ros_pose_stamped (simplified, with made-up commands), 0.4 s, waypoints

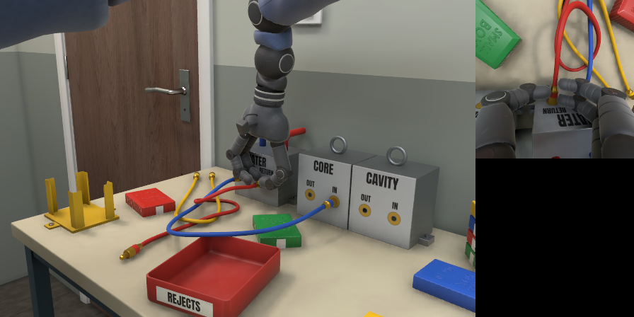R 797 -99 53, 3 16 -99, 16 97 16, 10, tips 0 -18 158, 15 14 159, -15 15 159. Camera -4 -586 362, 80 54 -26, 56 -83 0
pose: {position: {x: 0.7971, y: -0.0994, z: 0.0531}, orientation: {x: 0.081, y: 0.994, z: 0.079, w: 0.011}}
gripper: {position: 0.0101}
thumb: {thumb_x: 0.0000, thumb_y: -0.0177, thumb_z: 0.1576}
index: {index_x: 0.0152, index_y: 0.0144, index_z: 0.1594}
middle: {middle_x: -0.0152, middle_y: 0.0155, middle_z: 0.1589}

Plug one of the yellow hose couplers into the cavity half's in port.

pose: {position: {x: 0.7771, y: -0.0739, z: 0.1115}, orientation: {x: 0.051, y: 0.996, z: 0.071, w: 0.011}}
gripper: {position: 0.0191}
thumb: {thumb_x: 0.0000, thumb_y: -0.0227, thumb_z: 0.1586}
index: {index_x: 0.0152, index_y: 0.0196, index_z: 0.1599}
middle: {middle_x: -0.0152, middle_y: 0.0196, middle_z: 0.1607}
